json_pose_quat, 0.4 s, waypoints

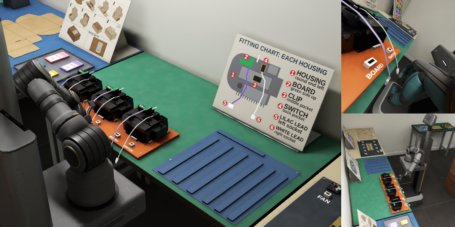R 293 265 -2, 21 -3 -98, 2 -100 4, 15, tips 14 20 91, 14 58 92, 6 36 62. Base. Camera -512 -936 1079, 57 61 -55, 73 -69 -1
{"arm": {"position": [0.293, 0.265, -0.002], "rotation": [0.019, 0.994, 0.014, 0.106], "gripper": 0.015, "thumb": [0.014, 0.020, 0.091], "index": [0.014, 0.058, 0.092], "middle": [0.006, 0.036, 0.062]}, "base": [0.000, 0.000, 0.000]}

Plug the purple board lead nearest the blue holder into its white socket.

{"arm": {"position": [0.309, 0.261, -0.021], "rotation": [0.019, 0.995, 0.014, 0.100], "gripper": 0.016}}
